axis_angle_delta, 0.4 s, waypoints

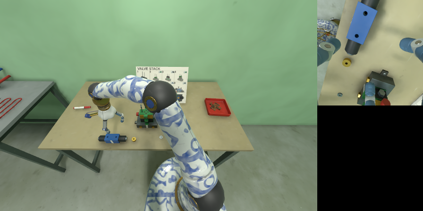R 394 430 152, -2 5 -100, 99 -11 -2, 95, tips 0 -55 147, 48 28 146, -48 28 147. Base. Head 0 48. Camera 19 151 731, 67 0 -74, 0 -100 0

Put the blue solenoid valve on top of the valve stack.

position: -1.6 2.4 -8.3; rotation: -0.32 -0.24 0.91 6.7; gripper: 9.6; thumb: 0.0 0.0 0.0; index: 0.1 0.0 0.0; middle: 0.0 0.0 0.0
base: 0.0 0.0 0.0
